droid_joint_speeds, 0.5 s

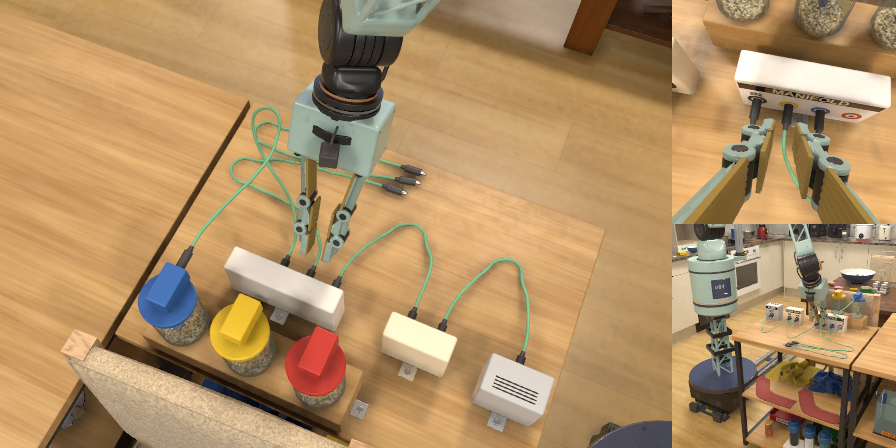R joints -11 59 98 42 40 35, 754 284 839, -21 40 -89, 88 48 1, 23. Torso joints 229. Base. Camera 381 518 1795, 36 -25 -90, -63 -78 -3

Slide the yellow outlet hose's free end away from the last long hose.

[0.08, 0.07, -0.26, -0.44, 0.41, -0.26, 0.68, 0.000, 0.000, 0.000, 0.000]
